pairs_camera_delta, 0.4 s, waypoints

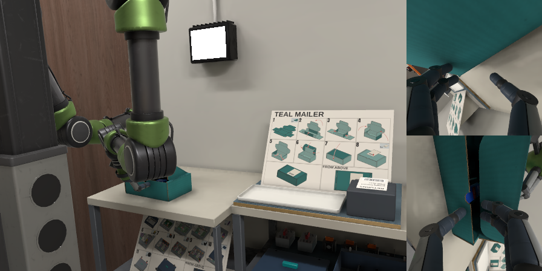R -197 152 1246, 46 37 81, 21 -93 31, 26, tips 0 -24 146, 12 21 146, -12 18 146. L -125 117 1372, 47 80 -38, 10 37 92, 62, tips 0 38 145, 12 -47 146, -12 -36 147. Base. Camera 418, -6 -99 -16

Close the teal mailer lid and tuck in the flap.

R: position x=-6 y=-8 z=-16 rotation rx=+0.2 ry=+0.1 rz=-0.2 grip=+6 thumb thumb_x=+0 thumb_y=+2 thumb_z=+0 index index_x=+0 index_y=+6 index_z=+2 middle middle_x=+0 middle_y=+9 middle_z=+2 | L: position x=-1 y=+18 z=-2 rotation rx=+6.8 ry=+1.5 rz=-3.2 grip=+2 thumb thumb_x=+0 thumb_y=+2 thumb_z=+0 index index_x=+0 index_y=+5 index_z=+1 middle middle_x=+0 middle_y=-3 middle_z=+0
